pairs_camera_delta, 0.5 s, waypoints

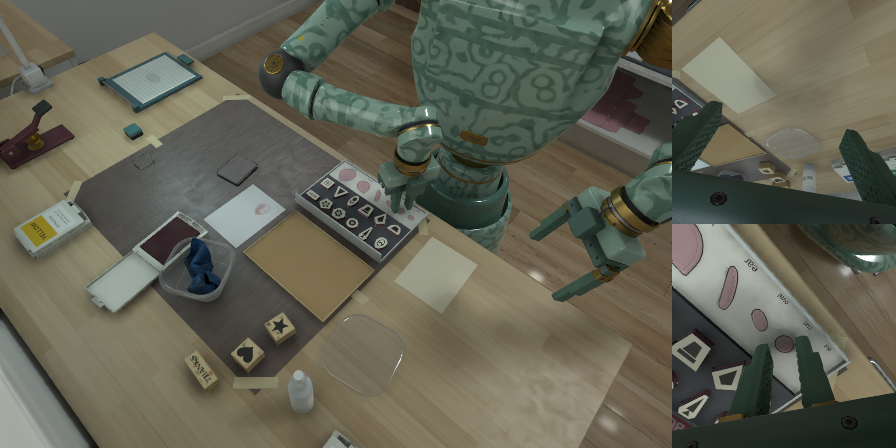R 141 -41 948, -2 61 79, 94 -25 21, 21. L 333 60 686, -43 56 71, 5 80 -60, 100. Base. Camera 753, 2 -60 -80

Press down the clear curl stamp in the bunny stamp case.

R: position x=+1 y=+4 z=+6 | L: position x=+0 y=+0 z=+0 | base forward=+0 left=+0 turn_left=+0.0
